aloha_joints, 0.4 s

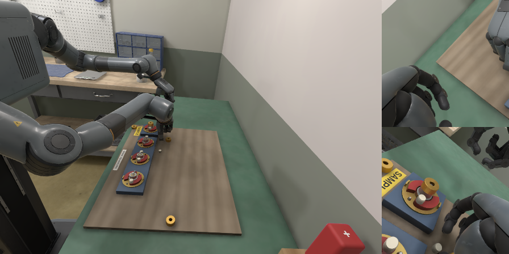R joints 49 6 -61 75 57 -55 -20, 503 207 31, 0 3 -100, 10 99 3, 13, tips 17 25 108, 26 67 109, 6 43 74, -13 40 67. L joints -11 58 2 119 56 -60 4, 500 387 109, 0 0 -100, -96 29 0, 5, tips 17 -31 107, 25 -62 109, 6 -43 74, -13 -40 67. Torso joints 744. Base. Camera 558 -513 512, 8 86 -51, 99 -4 10
[-0.187, 1.021, 0.035, 2.078, 0.976, -1.044, 0.073, 0.05, 0.017, -0.031, 0.107, 0.025, -0.062, 0.109, 0.006, -0.043, 0.074, -0.013, -0.040, 0.067, 0.859, 0.098, -1.062, 1.309, 1.003, -0.953, -0.343, 0.14, 0.017, 0.025, 0.108, 0.026, 0.067, 0.109, 0.006, 0.043, 0.074, -0.013, 0.040, 0.067, 0.744, 0.000, 0.000, 0.000]

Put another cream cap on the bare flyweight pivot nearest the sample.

[-0.188, 1.020, 0.035, 2.079, 0.976, -1.044, 0.074, 0.05, 0.017, -0.031, 0.108, 0.025, -0.061, 0.109, 0.006, -0.043, 0.075, -0.013, -0.040, 0.067, 0.849, 0.077, -1.075, 1.257, 1.006, -0.920, -0.373, 0.05, 0.017, 0.030, 0.108, 0.024, 0.059, 0.109, 0.006, 0.043, 0.074, -0.013, 0.040, 0.067, 0.744, 0.000, 0.000, 0.000]
